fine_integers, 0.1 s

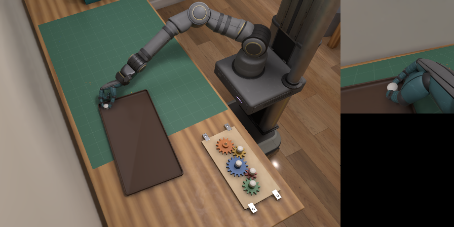R 712 -87 18, 46 60 -66, 79 -61 0, 8, tips 13 25 104, 13 54 105, 5 38 53. Base. Camera 784 670 1010, -24 -50 -83, -89 45 -1
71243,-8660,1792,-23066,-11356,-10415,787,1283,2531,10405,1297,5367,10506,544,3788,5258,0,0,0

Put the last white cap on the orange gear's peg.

70766,-8068,2648,-23065,-11353,-10412,0,1373,3191,10259,1390,4684,10315,544,3809,5213,-3,3,1
